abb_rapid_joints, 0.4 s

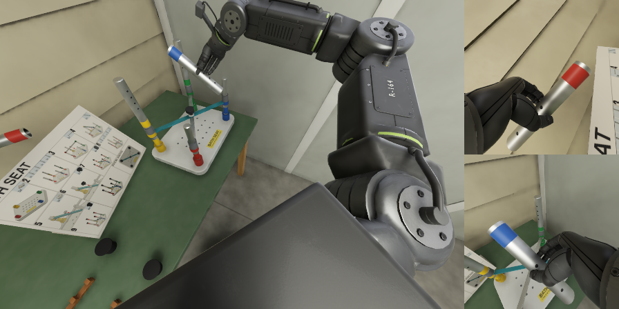R joints 108 52 -100 89 93 -54 80, 625 -198 387, 6 66 -75, 89 -38 -26, 24, tips 13 20 104, 18 56 105, 3 56 106, -10 54 102, -23 52 92. L joints 64 68 -61 97 24 -47 50, 646 423 332, 50 28 -82, -85 -4 -53, 24, tips 13 -20 105, 18 -57 105, 4 -57 106, -11 -56 102, -23 -53 92. Torso joints 652. Base. Camera 113 -38 651, 50 -28 -82, -49 -87 0
T_ROB_R: MoveAbsJ [107.6,51.8,-99.8,89.1,92.9,-54.4,79.9], vmax, fine, tool0;
T_ROB_R: g_MoveTo 24.0;
T_ROB_R: Set_thumb [13.1,19.8,104.3];
T_ROB_R: Set_index [18.1,56.5,105.4];
T_ROB_R: Set_middle [3.0,56.3,105.5];
T_ROB_R: Set_ring [-10.5,54.4,101.7];
T_ROB_R: Set_little [-23.0,52.0,91.5];
T_ROB_L: MoveAbsJ [63.8,68.2,-61.1,97.0,24.1,-47.5,49.6], vmax, fine, tool0;
T_ROB_L: g_MoveTo 23.7;
T_ROB_L: Set_thumb [12.5,-20.5,104.5];
T_ROB_L: Set_index [17.8,-57.0,105.2];
T_ROB_L: Set_middle [3.7,-56.6,105.7];
T_ROB_L: Set_ring [-10.7,-56.3,102.3];
T_ROB_L: Set_little [-22.7,-52.7,91.6];
Set_torso [651.9];
Set_base [0.0,0.0,0.0];

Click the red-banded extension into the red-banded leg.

T_ROB_R: MoveAbsJ [107.6,51.7,-99.8,89.0,92.9,-54.4,79.8], vmax, fine, tool0;
T_ROB_R: g_MoveTo 9.4;
T_ROB_R: Set_thumb [14.6,48.8,93.3];
T_ROB_R: Set_index [17.3,40.4,100.2];
T_ROB_R: Set_middle [3.4,47.1,102.3];
T_ROB_R: Set_ring [-9.9,52.0,100.8];
T_ROB_R: Set_little [-23.1,51.9,91.5];
T_ROB_L: g_MoveTo 8.7;
T_ROB_L: Set_thumb [11.5,-49.5,93.5];
T_ROB_L: Set_index [17.0,-41.5,100.5];
T_ROB_L: Set_middle [3.5,-46.7,102.4];
T_ROB_L: Set_ring [-10.3,-50.4,100.6];
T_ROB_L: Set_little [-22.8,-52.6,91.7];
Set_base [-12.4,-3.1,-1.7];
